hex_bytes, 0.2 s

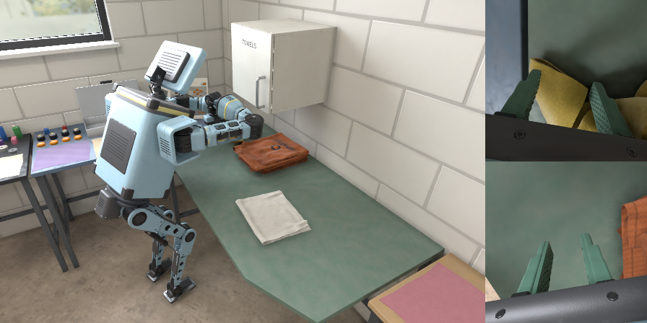R -160 791 1580, 0 100 1, 88 0 47, 33. L -83 914 1919, -5 92 40, 31 39 -87, 57. Base. Camera 950, -1 52 85, 100 1 0

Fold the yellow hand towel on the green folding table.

800800800800800800B328008038088008008008FA800800800
